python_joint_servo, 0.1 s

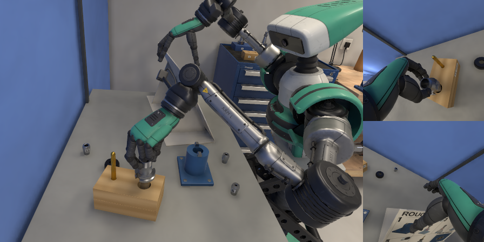R joints 134 15 -81 89 -96 97 -107, 494 53 1151, 0 0 -100, 100 0 0, 96, tips 15 -12 123, 21 106 124, 4 106 125, -13 107 122, -28 104 102. L joints 87 73 -54 112 57 -100 67, 527 384 1003, 0 0 -100, -77 -64 0, 23, tips 15 -24 124, 24 -62 125, 6 -62 125, -10 -40 59, -21 -40 53. Torso joints 176. Base. Camera 438 857 1392, 2 -87 -50, -99 -9 11
right.servo_j([2.332, 0.255, -1.416, 1.548, -1.669, 1.698, -1.862])
right.gripper.move(0.096)
right.move_thumb(0.015, -0.012, 0.123)
right.move_index(0.021, 0.106, 0.124)
right.move_middle(0.004, 0.106, 0.125)
right.move_ring(-0.013, 0.107, 0.122)
right.move_little(-0.028, 0.104, 0.102)
left.servo_j([1.515, 1.272, -0.938, 1.951, 0.998, -1.752, 1.176])
left.gripper.move(0.023)
left.move_thumb(0.015, -0.024, 0.124)
left.move_index(0.024, -0.062, 0.125)
left.move_middle(0.006, -0.062, 0.125)
left.move_ring(-0.010, -0.040, 0.059)
left.move_little(-0.021, -0.040, 0.053)
torso.move(0.176)
base.move(0.000, 0.000, 0.000)

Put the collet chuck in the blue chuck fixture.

right.servo_j([2.331, 0.256, -1.416, 1.551, -1.669, 1.698, -1.861])
left.servo_j([1.568, 1.232, -0.908, 1.915, 1.008, -1.823, 1.137])
left.gripper.move(0.008)
left.move_thumb(0.017, -0.049, 0.116)
left.move_index(0.022, -0.049, 0.121)
left.move_middle(0.006, -0.050, 0.120)
left.move_ring(-0.010, -0.041, 0.057)
left.move_little(-0.021, -0.041, 0.052)
